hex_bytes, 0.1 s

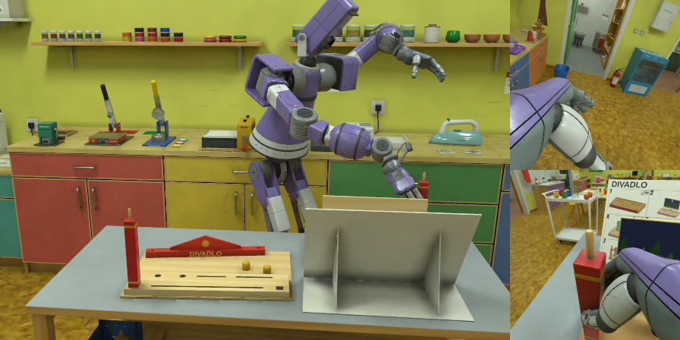R 528 560 1591, 54 84 -7, -12 -1 -99, 22, tips 17 29 124, 24 66 125, 7 66 125, -10 43 56. L 669 191 2053, 10 65 -75, -99 0 -13, 96, tips 15 12 123, 21 -106 124, 4 -106 125, -13 -107 122. Base. Camera 704, 0 27 96, 100 0 0

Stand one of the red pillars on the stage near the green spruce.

800800800800800800E7480079981A80C84180D7FF84180D800800800800800800800800800000800800800800800800800800800800800800800800800
